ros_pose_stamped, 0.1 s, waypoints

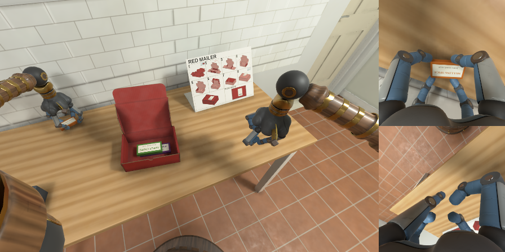R 574 -201 155, 3 1 -100, 78 62 3, 15, tips 0 0 179, 34 0 132, -1 34 132, -34 0 132. L 636 775 29, 0 0 -100, -97 -24 0, 67, tips 0 44 178, 47 1 178, -2 -42 178, -48 -2 178. Base. Camera 114 16 733, 64 11 -76, 17 -99 0
right_pose: {position: {x: 0.5738, y: -0.2006, z: 0.1551}, orientation: {x: 0.435, y: 0.900, z: 0.009, w: 0.010}}
right_gripper: {position: 0.0148}
right_thumb: {thumb_x: 0.0000, thumb_y: 0.0000, thumb_z: 0.1791}
right_index: {index_x: 0.0340, index_y: 0.0000, index_z: 0.1321}
right_middle: {middle_x: -0.0005, middle_y: 0.0344, middle_z: 0.1322}
right_ring: {ring_x: -0.0343, ring_y: 0.0000, ring_z: 0.1318}
left_pose: {position: {x: 0.6364, y: 0.7749, z: 0.0294}, orientation: {x: -0.788, y: 0.615, z: -0.001, w: 0.000}}
left_gripper: {position: 0.0669}
left_thumb: {thumb_x: 0.0000, thumb_y: 0.0442, thumb_z: 0.1785}
left_index: {index_x: 0.0467, index_y: 0.0014, index_z: 0.1780}
left_middle: {middle_x: -0.0017, middle_y: -0.0423, middle_z: 0.1782}
left_ring: {ring_x: -0.0481, ring_y: -0.0019, ring_z: 0.1781}
base: {forward: 0.0000, left: 0.0000, turn_left: 0.000}

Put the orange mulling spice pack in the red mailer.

right_pose: {position: {x: 0.5731, y: -0.2019, z: 0.1554}, orientation: {x: 0.434, y: 0.901, z: 0.012, w: 0.005}}
right_gripper: {position: 0.0151}
right_thumb: {thumb_x: 0.0000, thumb_y: -0.0009, thumb_z: 0.1793}
right_index: {index_x: 0.0342, index_y: -0.0002, index_z: 0.1312}
right_middle: {middle_x: 0.0001, middle_y: 0.0339, middle_z: 0.1322}
right_ring: {ring_x: -0.0348, ring_y: -0.0003, ring_z: 0.1318}
left_pose: {position: {x: 0.6200, y: 0.7518, z: 0.0894}, orientation: {x: -0.788, y: 0.615, z: -0.002, w: 0.001}}
left_gripper: {position: 0.0527}
left_thumb: {thumb_x: 0.0000, thumb_y: 0.0372, thumb_z: 0.1760}
left_index: {index_x: 0.0368, index_y: -0.0015, index_z: 0.1750}
left_middle: {middle_x: 0.0018, middle_y: -0.0318, middle_z: 0.1746}
left_ring: {ring_x: -0.0390, ring_y: 0.0020, ring_z: 0.1751}
base: {forward: 0.0001, left: 0.0000, turn_left: 0.000}
